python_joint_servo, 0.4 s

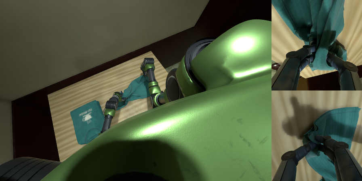R joints 24 4 89 10 -68 158, 472 -389 112, -22 1 -98, -97 6 22, 0, tips 0 -8 144, 12 4 146, -12 5 146. L joints -38 -15 100 3 -29 -157, 373 -69 108, 5 -43 -90, 92 -33 20, 5, tips 0 18 144, 12 -5 147, -12 -4 146. Torso joints 795. Base. Camera 82 -30 975, 31 -19 -93, -52 -85 0
right.servo_j([0.423, 0.065, 1.559, 0.177, -1.180, 2.750])
right.gripper.move(0.000)
right.move_thumb(0.000, -0.008, 0.144)
right.move_index(0.012, 0.004, 0.146)
right.move_middle(-0.012, 0.005, 0.146)
left.servo_j([-0.672, -0.266, 1.743, 0.058, -0.504, -2.737])
left.gripper.move(0.005)
left.move_thumb(0.000, 0.018, 0.144)
left.move_index(0.012, -0.005, 0.147)
left.move_middle(-0.012, -0.004, 0.146)
torso.move(0.795)
base.move(0.000, 0.000, 0.000)

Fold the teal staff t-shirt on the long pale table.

right.servo_j([0.423, 0.066, 1.558, 0.177, -1.180, 2.751])
right.move_thumb(0.000, 0.018, 0.127)
right.move_index(0.012, -0.016, 0.134)
right.move_middle(-0.012, -0.016, 0.134)
left.servo_j([-0.656, -0.295, 1.768, 0.125, -0.489, -2.822])
left.gripper.move(0.000)
left.move_thumb(0.000, -0.009, 0.130)
left.move_index(0.012, 0.019, 0.134)
left.move_middle(-0.012, 0.018, 0.134)
base.move(0.000, 0.000, -0.001)
